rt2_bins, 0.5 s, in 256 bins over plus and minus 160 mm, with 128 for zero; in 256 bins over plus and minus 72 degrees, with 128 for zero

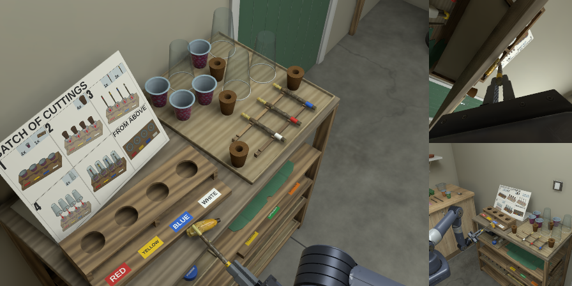R 587 163 8, 97 4 22, -15 84 52, 12. Base. Camera 273 550 1139, 43 -43 -79, -70 -71 1

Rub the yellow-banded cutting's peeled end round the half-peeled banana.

0 128 128 127 100 126 123 255 128 128 128
